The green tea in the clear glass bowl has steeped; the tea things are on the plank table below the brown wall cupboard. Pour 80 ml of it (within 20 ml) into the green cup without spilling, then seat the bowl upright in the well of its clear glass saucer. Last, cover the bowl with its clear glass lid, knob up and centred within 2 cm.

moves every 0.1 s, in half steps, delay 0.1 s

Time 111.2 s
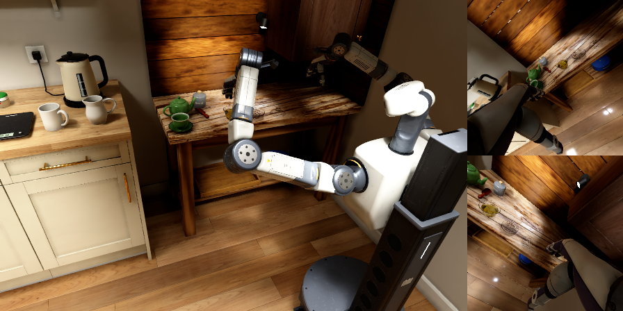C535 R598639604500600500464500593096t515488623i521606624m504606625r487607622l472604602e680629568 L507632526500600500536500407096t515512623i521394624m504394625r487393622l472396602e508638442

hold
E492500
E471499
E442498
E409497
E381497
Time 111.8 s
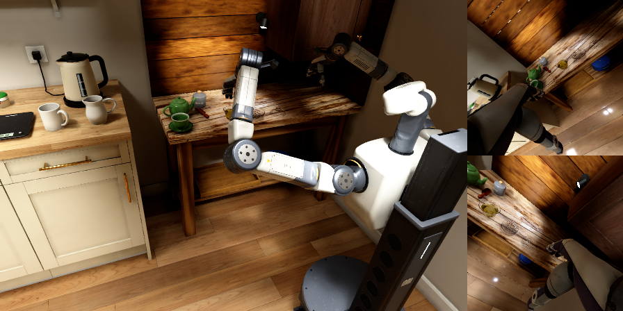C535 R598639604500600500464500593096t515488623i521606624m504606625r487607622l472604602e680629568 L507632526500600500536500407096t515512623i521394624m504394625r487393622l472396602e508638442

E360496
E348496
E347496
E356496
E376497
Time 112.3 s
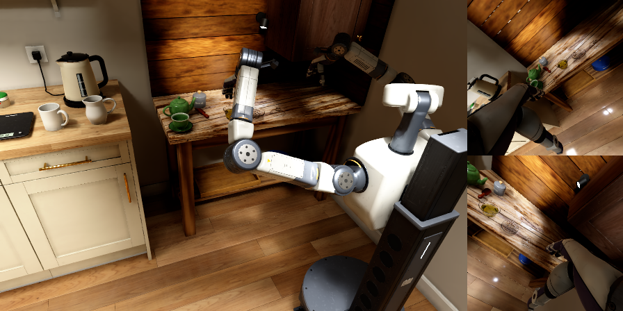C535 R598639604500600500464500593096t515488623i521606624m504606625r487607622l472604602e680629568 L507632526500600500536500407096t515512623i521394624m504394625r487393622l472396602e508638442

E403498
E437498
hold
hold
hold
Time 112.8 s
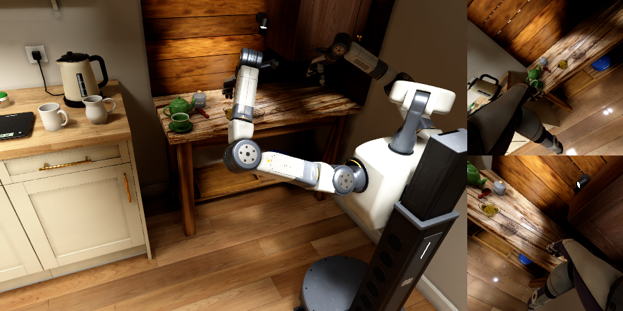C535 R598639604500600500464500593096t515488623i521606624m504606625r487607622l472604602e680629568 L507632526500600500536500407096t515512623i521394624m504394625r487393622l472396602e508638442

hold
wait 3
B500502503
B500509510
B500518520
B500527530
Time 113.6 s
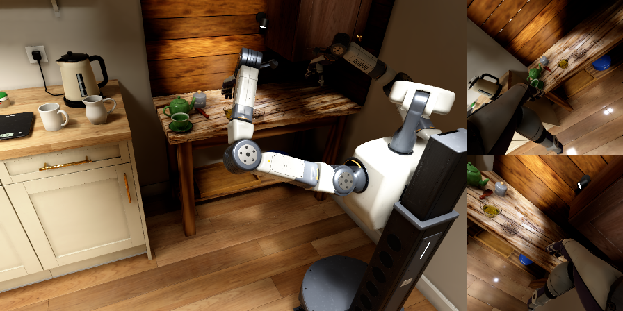C535 R596639604500600500463500593096t515488623i521606624m504606625r487607622l472604602e678629568 L505632524500600500538500407096t515512623i521394624m504394625r487393622l472396602e507638439

B501535539
B503543547
B505550554
B507556561
B510561566
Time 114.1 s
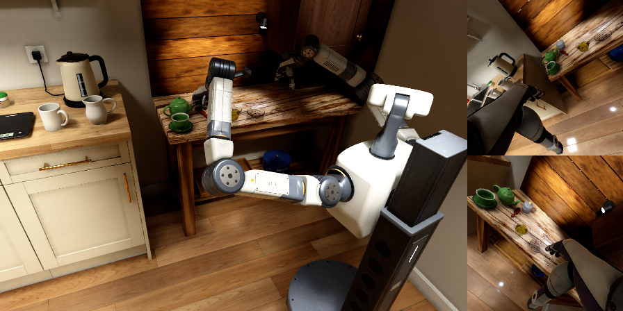C535 R554639587500600500449500586096t515488623i521606624m504606625r487607622l472604602e640629564 L477632494500600500552500414096t515512623i521394624m504394625r487393622l472396602e492638411

B514564570
B518565572
B521564572
B525563572
B528560570
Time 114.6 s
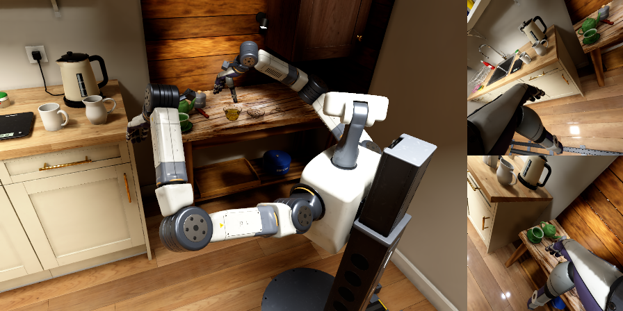C535 R487639549500600500428500569096t515488623i521606624m504606625r487607622l472604602e576629551 L437633440500600500572500431096t515512623i521394624m504394625r487393622l472396602e473638363

B529554565
B529548561
B528541555
B526535550
B523529541
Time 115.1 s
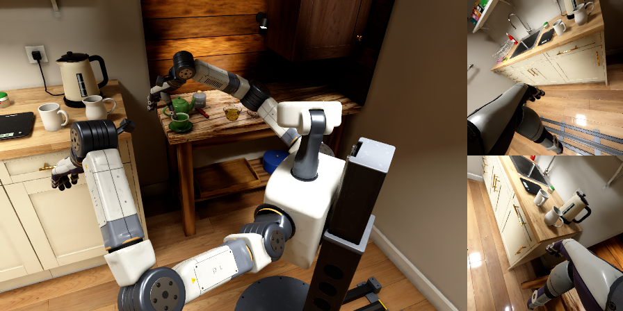C535 R432639508500600500413500550096t515488623i521606624m504606625r487607622l472604602e518629532 L409633390500600501587500450096t515512623i521394624m504394625r487393622l472396602e463638325

B518521531
B513514522
B507507512
hold
hold
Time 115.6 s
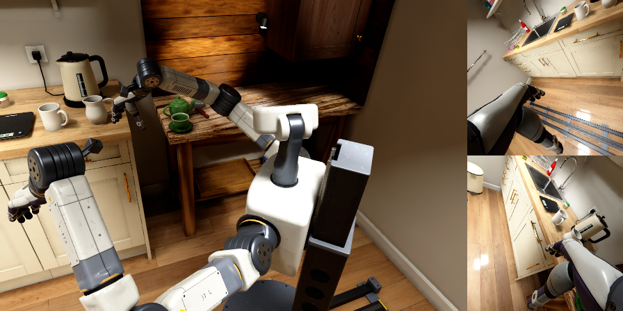C535 R410639488500600500408500540096t515488623i521606624m504606625r487607622l472604602e493629521 L401633368500600501592500460096t515512623i521394624m504394625r487393622l472396602e462638309

B500500500
Rt500497499i500504498m500501499
Rt499490495i500512494m500508496r500504498l500502499
Rt499483490i500521487m500516490r500508495l499507495
Rt502480486i500520486m500517488r500518488l499513490
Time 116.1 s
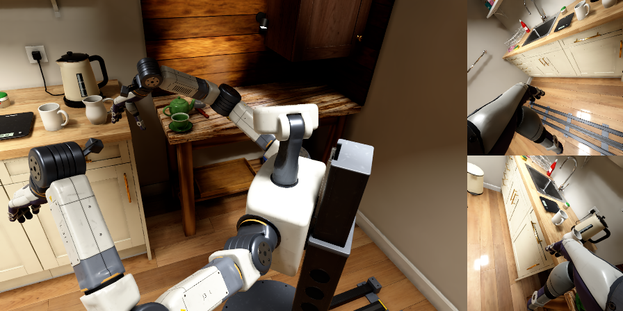C535 R410639488500600500408500540096t515485622i521607624m504608624r487607621l472605602e493629521 L401633368500600500592500460096t515512623i521394624m504394625r487393622l472396602e462638309

Rt502485488i500516486m500516487r500519486l499515487
Rt500491492i500508491l498515486
Rt497497496m500506495r500508493
Rt498499498i500502498
Rt500500499i500499501m500501500r500501500
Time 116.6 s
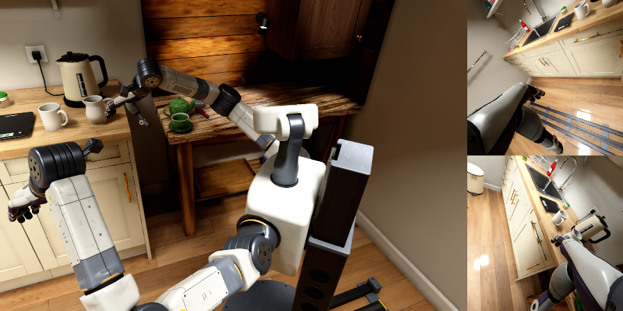C535 R410639488500600500408500540096t515464607i521630608m504629609r487629606l470622587e493629521 L401632368500600500592500460096t515512623i521394624m504394625r487393622l472396602e462638309

R505502507t501503502i500497502m500499501
R511504515500502500500t501502502i500498502m500498502r500498502l500500499
R520506529500506502500t501502502i500498501m500499500
R528508541498508502500t500501502i500499501m500498502r500498501l501500500
R539512556498510502500t500501501i500498502m500499501l500501499
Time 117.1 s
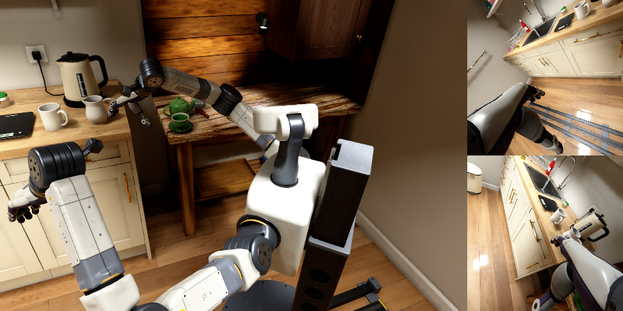C535 R412640491499600500409500542096t515466608i521628609m504629610r487629606l470622587e495630524 L401632368500600500592500460096t515512623i521394624m504394625r487393622l472396602e462638309

R548516570497512503500t500501501m500498502r500498501l500501499
R555518582497516503500t500502501i500498501m500499500e560522569
R560520589495516503500t500501501i500499501m500498502r500498502l500499501e569524569
R563520592495516505500t500501501i500498501m500499500e573526566
R565520593495516505500m500498502r500498502l500499502
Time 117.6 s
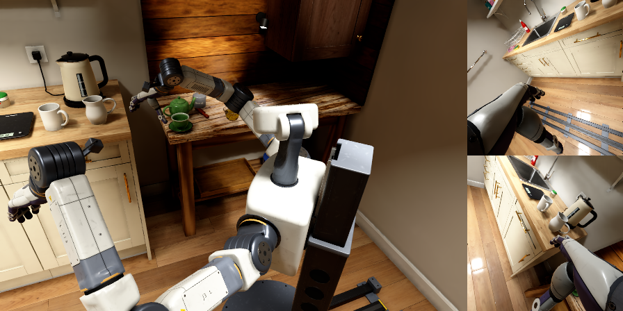C535 R425644510496600497415498552096t515468610i521625611m504627611r487627608l470622587e508635540 L401632368500600500592500460096t515512623i521394624m504394625r487393622l472396602e462638309

R563520592497518503500m500499500
R562520590497518503500t500504503i500497502m500499501r500498501l501498502
R563520592497516503500t500502502i500501500m500501500r500499501
R563520592495516503500t500503502i500499501m500499501r500498502e580528535
R563520592495516503500t500498500i500499501m500497503r500499501l500501499e582526529
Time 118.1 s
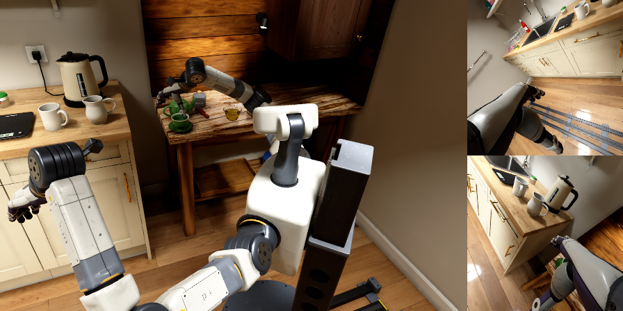C535 R442649534491599495424496565096t515471612i521623613m504625612r488624610l471618591e529644554 L401632368500600500592500460096t515512623i521394624m504394625r487393622l472396602e462638309

R564520590497516503500t500500501m500499500r500498501l500501499e581530524
R562520590497518503500t500506503i500496502m500498500r500499501e576530519
R561520592497518505500t500503501i501500500m500499500r500498501l500499500e577526513
R563520592497516505500t500503501i500498501r500499501
R564520590497516503500t500497498i500499501m500499502r500498501l500499501
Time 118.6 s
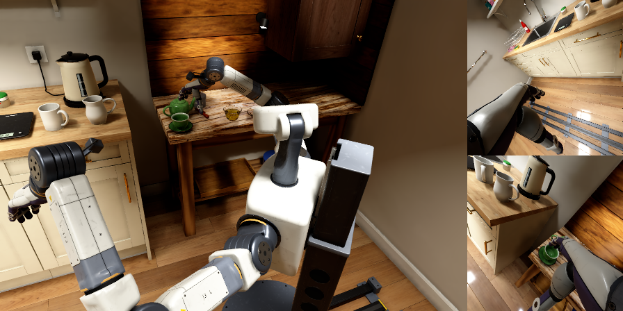C535 R458654559486599493435496576096t515474615i521620614m504623613r488622612l472618592e550652560 L401632368500600500592500460096t515512623i521394624m504394625r487393622l472396602e462638309

R563520592497518503500t500499500m500497503r500499501
R563522592497518503500t500500501i500498502m500497504r500498502l499501499
R563522592497516505500t500501501
R563520592497516505500t500502501i500498502m500498502r500498502l500499500
R565520593495518505500t500500499i500499500r500499501
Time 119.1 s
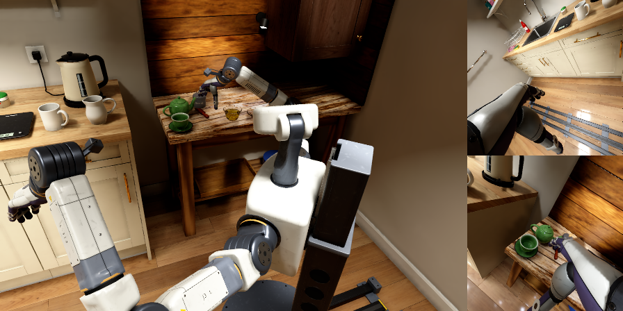C535 R475660583481598492447496585096t515474615i521618616m504620618r488620614l472615594e567658560 L401632368500600500592500460096t515512623i521394624m504394625r487393622l472396602e462638309

R564520590495518503500t500505502i500497502m500496501r500498501l500501500
R562522590497518503500t500502502i500499501m500498501
R562522590497518503500t500503502i500499501r500498501l499501499
R563522592497516505500t500499500m500500501
R562522590497516505500t500501500i500499500r500499501l500499501
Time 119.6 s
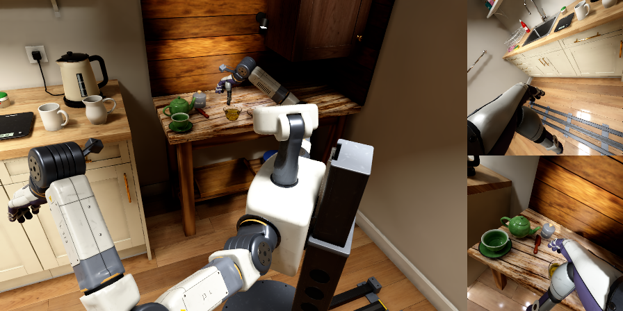C535 R491665607476597492462499592096t515477617i521616618m504617619r488617615l472614595e578662559 L401632368500600500592500460096t515512623i521394624m504394625r487393622l472396602e462638309

R556528580499516504500t500504501i500497501m500498500
R545534572499514504500t500501501i500499501m500499501
R532538556500512502500t500502501m500498500
R521540544498510502500t500505502i500498501m500497501
R510538527t500499500i501500500m500499500
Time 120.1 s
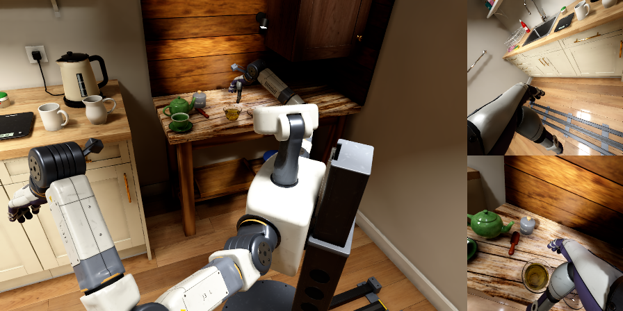C535 R504673627471595493474500597096t515479618i521615619m504616620r488616616l472613596e581663558 L401632368500600500592500460096t515512623i521394624m504394625r487393622l472396602e462638309

R501536515m500501500
R497530505502502500500i500502500
R496520499t500499499
R496510499
Ri500499500
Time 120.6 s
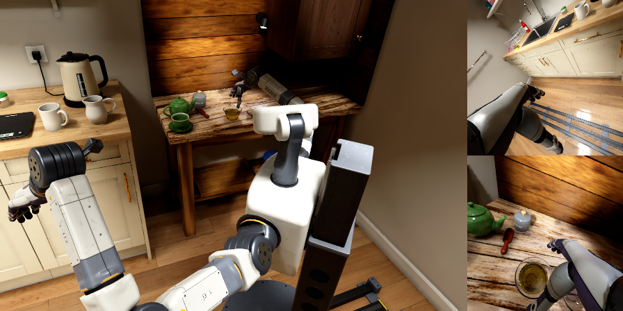C535 R505682631470595493477500597096t515479618i521616619m504615620r488616616l472613596e583664557 L401632368500600500592500460096t515512623i521394624m504394625r487393622l472396602e462638309

R498500500
hold
hold
R498506500r500499501l500499501
R495514497t500504502i500498501m500499500r500498501
R491526496t500500501i500499500m500501500
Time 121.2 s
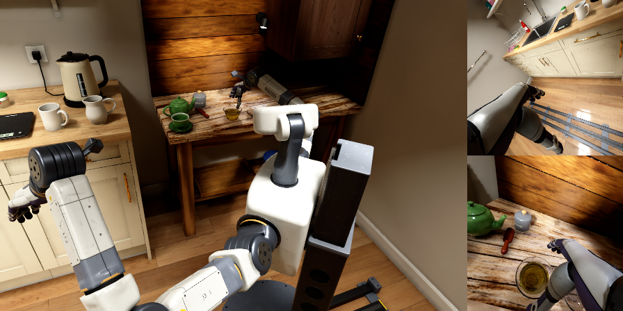C535 R505682631470595493477500597096t515479618i521614619m504615620r488616616l472613596e583664557 L401632368500600500592500460096t515512623i521394624m504394625r487393622l472396602e462638309

R489534495498500500500t500503502i500498501m500499501l500499501
R488536497t500499500i500500501m500499501
R490534498t500504501i500498501m500498501
R490532498t500499499i500500501
R492528498t500499500i500500499
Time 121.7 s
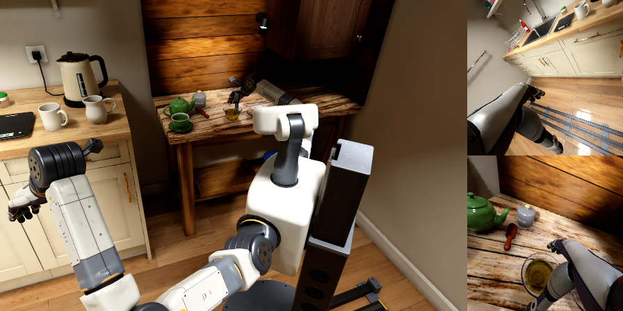C535 R502691630470595493477500597096t515481619i521613620m504614621r488615617l472611597e583665557 L401632368500600500592500460096t515512623i521394624m504394625r487393622l472396602e462638309

R494522499i500501499
R496514499t500499500
R498506500
hold
hold
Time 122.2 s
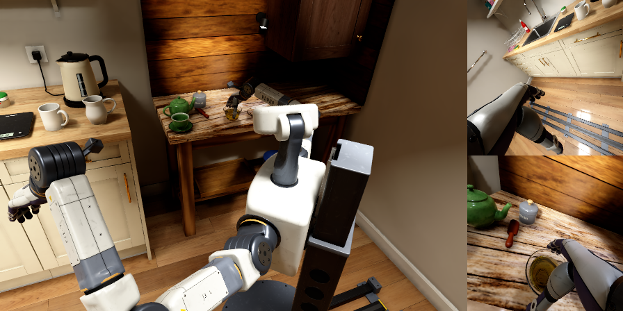C535 R500695630470595493477500597096t515481619i521613620m504614621r488615617l472611597e584665557 L401632368500600500592500460096t515512623i521394624m504394625r487393622l472396602e462638309

Rt500512505i500490505m500488504r500488504l500485509
hold
Rt500511504i500490505m500489503
Rt500501500i500491502m500490501r499490501
Rt500494498i500503499m500487501r499486501l501494503
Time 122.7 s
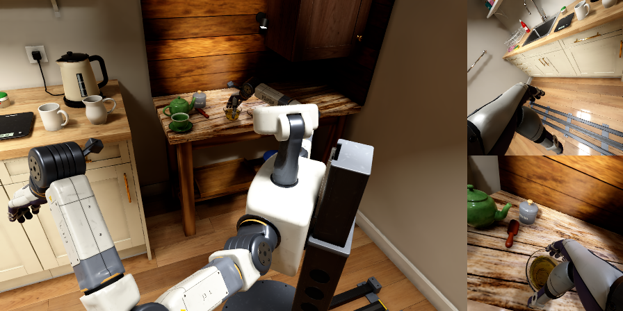C535 R500695630470595493477500597096t515490623i521606624m504602625r488603621l472597606e584665557 L401632368500600500592500460096t515512623i521394624m504394625r487393622l472396602e462638309

Rm500487500r500487501l501491503
Rm500489500r500488500l500491503
Rt500512503i500486503m500500499r500501500l500501500
Rt500527505i499478504m500499500r500503500
Rt501537504i499475503m500496499
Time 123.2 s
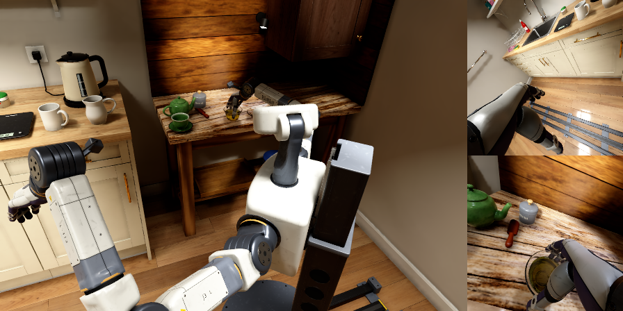C535 R500696630470595493477500597094t515487622i521601625m504591625r487589622l472591609e584665557 L401632368500600500592500460096t515512623i521394624m504394625r487393622l472396602e462638309

Rt500532503i499482502m500491499
Rt500536504i499476500m501483498r500494500l500494501
Rt500533503m501482498
Rt500534503l500497501
Rt499539504i499482501m501485498l501502499
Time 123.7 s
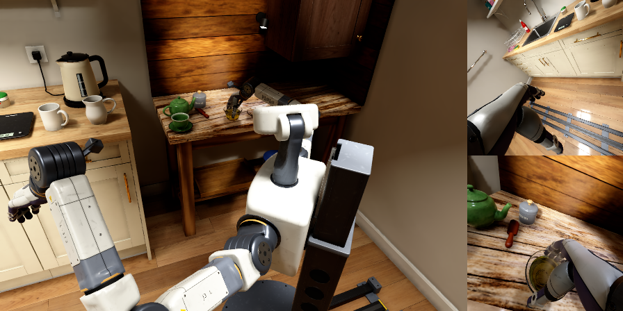C535 R500695630470595493477500597088t517489623i521593625m504590625r487588622l472588610e584665557 L401632368500600500592500460096t515512623i521394624m504394625r487393622l472396602e462638309

hold
R500496500
R500492500t497539504
R498482500
R497470497
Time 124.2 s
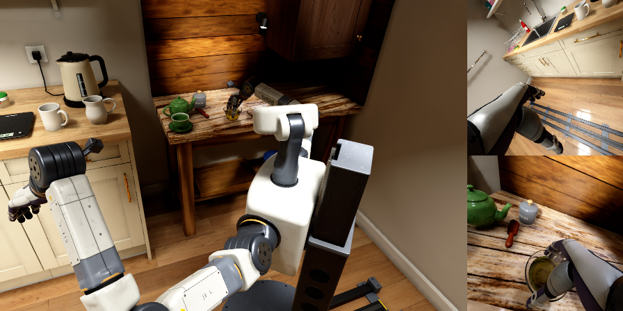C535 R500695630471595492477501597089t516488623i521594625m504590625r487588622l473589609e583665557 L401632368500600500592500460096t515512623i521394624m504394625r487393622l472396602e462638309

R491464496
R485462493500498500500
R476460490t496539504l500503499
R468460487500496500500
R457462482
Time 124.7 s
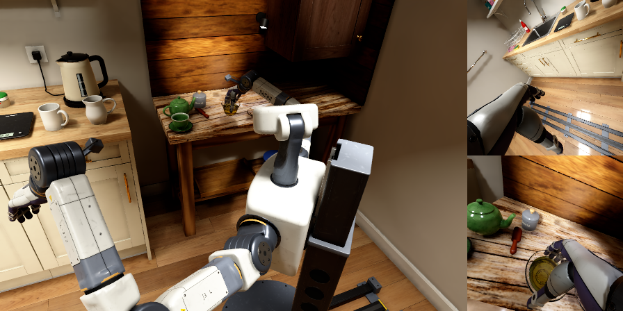C535 R496685628470595492476501597089t515488623i521594625m504590625r487588622l472590609e580665558 L401632368500600500592500460096t515512623i521394624m504394625r487393622l472396602e462638309

R450466478500496498500
R442470477500494498500
R436472475502492498500
R434474473502492498500t500538504r501498500l501500500
R438476474500494498500
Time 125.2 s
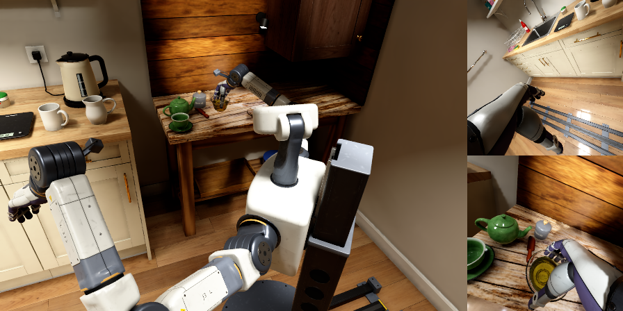C535 R482678622472596491470500596089t513488623i521594625m504591625r487589622l472591609e569663561 L401632368500600500592500460096t515512623i521394624m504394625r487393622l472396602e462638309

R446478478500496498500
R453482479500496498500
R463484483500496498500t501537504
R472488488
R481490492500498500500
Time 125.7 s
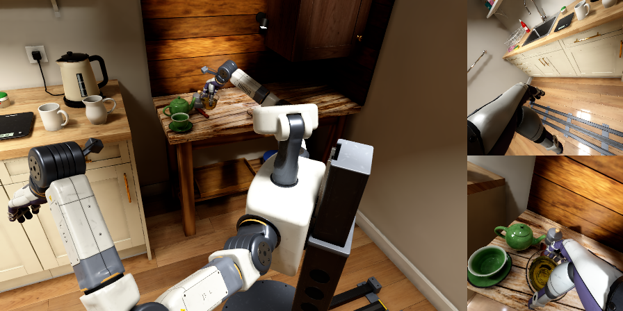C535 R469673617474596490467501594089t514488623i521594625m504591625r488589622l473591609e557662561 L401632368500600500592500460096t515512623i521394624m504394625r487393622l472396602e462638309

R487494495
hold
hold
Rt502537504r500497500
hold
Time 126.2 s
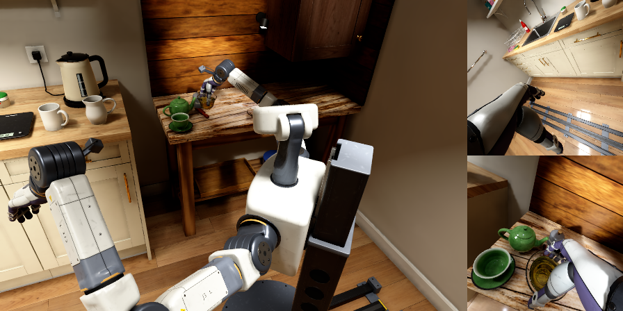C535 R467672616474596490466501594089t514489623i521594625m504591625r488589622l473591609e554661561 L401632368500600500592500460096t515512623i521394624m504394625r487393622l472396602e462638309

hold
Rt500536504l500498501
hold
hold
hold
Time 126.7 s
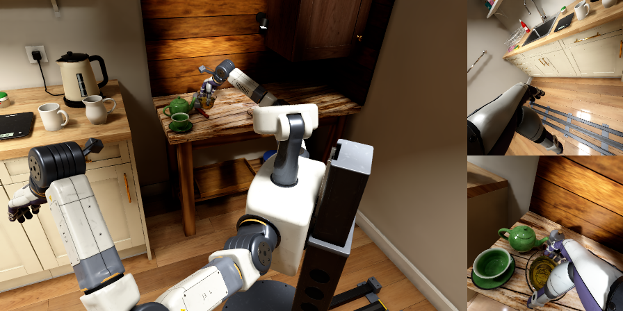C535 R467672616474596490466501594089t516489623i521594625m504591625r488589622l473589609e555661561 L401632368500600500592500460096t515512623i521394624m504394625r487393622l472396602e462638309

hold
hold
hold
hold
hold
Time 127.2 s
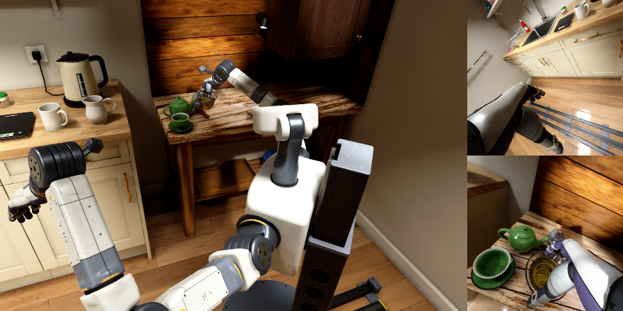C535 R467672616474596490466501594089t516489623i521594625m504591625r488588622l472589609e555661561 L401632368500600500592500460096t515512623i521394624m504394625r487393622l472396602e462638309

Rt499535504
hold
hold
R495498497500498498500
R485498493
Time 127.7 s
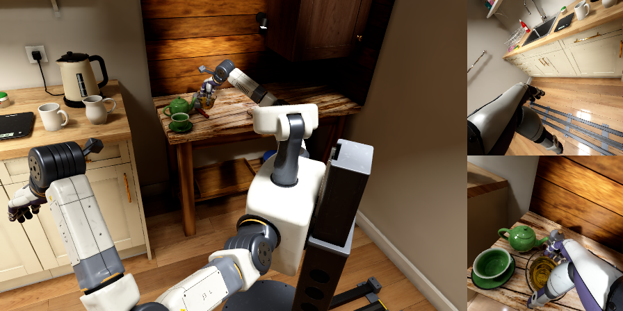C535 R467672616474596490466501594089t516489623i521594625m504591625r488588622l472589609e555661561 L401632368500600500592500460096t515512623i521394624m504394625r487393622l472396602e462638309

R470500487501496496500e476490499
R454502484501494494500t498534504m501485499l501500500e464488496
R439504478502490492500
R430506474500490490500
R432504474500490490500
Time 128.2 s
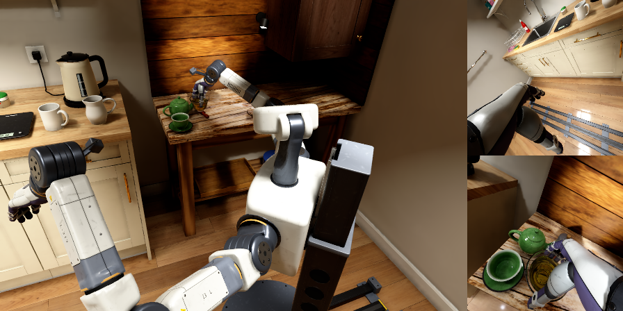C535 R456674612479597489461502592089t515488623i521594625m504591626r488588622l473590609e546659561 L401632368500600500592500460096t515512623i521394624m504394625r487393622l472396602e462638309

R442502477503492488500
R457502482505494487500
R470502487507496485500
R483502492507498485500
R491500496507500485500
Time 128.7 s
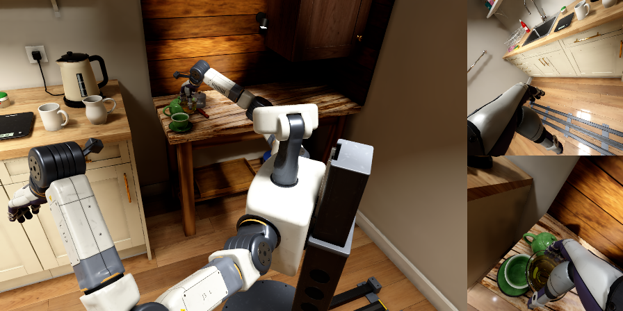C535 R444675608492599492455504589089t515488623i521594625m504591626r488588622l473590609e531656557 L401632368500600500592500460096t515512623i521394624m504394625r487393622l472396602e462638309

R497500497510500484500
R497500497510500484500
R498502498508500483500
R497502497508500483500
R496502499508500481500
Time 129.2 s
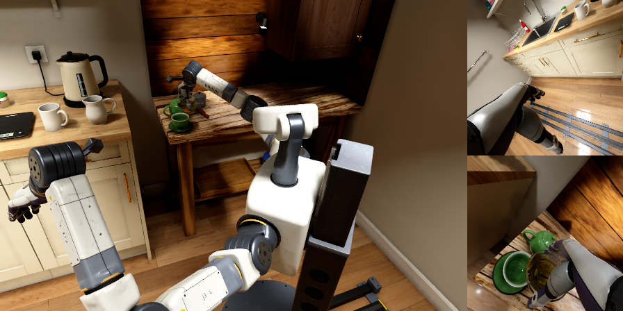C535 R444676607506600499456504590089t515488623i521594625m504591626r488588622l473590609e524654555 L401632368500600500592500460096t515512623i521394624m504394625r487393622l472396602e462638309

R497504497510500482500t499533504l500499500
R497504497510500484500
R497504497508500483500
R497504497508500483500l500498501
R497504497510500484500
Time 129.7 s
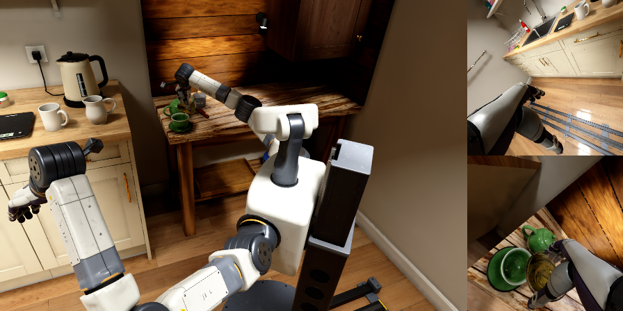C535 R443677607522597507457504590089t515488623i521594625m504591626r488588622l473589609e518653551 L401632368500600500592500460096t515512623i521394624m504394625r487393622l472396602e462638309

R497504497510500484500
R497502497508500483500t500532504i499482501m500485498l500501500
R495502497508500483500
R495502497508500483500
R495502497507500485500
